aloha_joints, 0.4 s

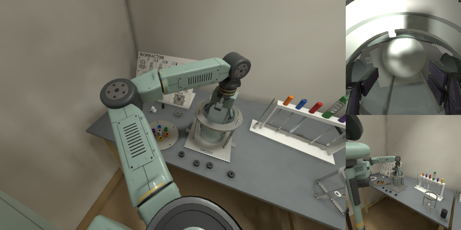R joints -56 103 78 109 74 97 135, 683 -4 927, 0 0 -100, 17 98 0, 87. Torso joints 618. Base. Head 22 45. Camera 233 30 1351, 66 26 -70, 37 -93 0
[-0.973, 1.791, 1.367, 1.903, 1.299, 1.687, 2.349, 0.72, 0.618, 0.000, 0.000, 0.000, 0.378, 0.778]

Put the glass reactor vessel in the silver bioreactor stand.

[-0.975, 1.774, 1.387, 1.916, 1.318, 1.673, 2.345, 0.77, 0.618, 0.000, 0.000, 0.000, 0.378, 0.778]
